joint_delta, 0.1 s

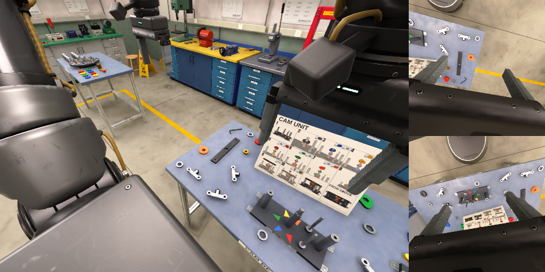R joints 153 -4 -95 100 -61 59 -153, 309 59 1382, 0 0 -100, 0 100 0, 110. L joints -5 147 4 96 -78 56 107, 376 519 1390, 0 0 -100, 0 100 0, 110. Torso joints 844. Base. Head 44 42. Camera 108 59 1548, 54 52 -66, 69 -72 0

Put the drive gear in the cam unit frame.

R497498493495500500493500 L491501501494503501500500 B499500500 E481507
